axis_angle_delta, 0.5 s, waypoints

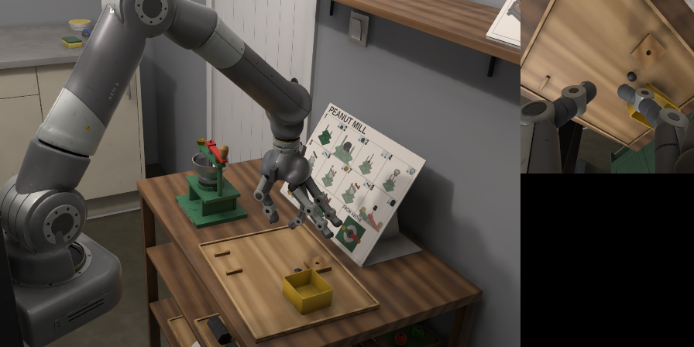R 592 -98 135, 1 -2 -100, 23 -97 2, 26, tips 0 -26 176, 30 121 160, 0 24 178, -30 125 157. Camera -350 -863 855, 67 60 -45, 68 -73 4

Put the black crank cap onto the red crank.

position: -1.0 -6.2 -7.3; rotation: 0.14 0.23 0.96 1.6; gripper: 2.7; thumb: 0.0 -0.1 0.0; index: 0.0 0.4 -0.4; middle: 0.0 0.1 0.0
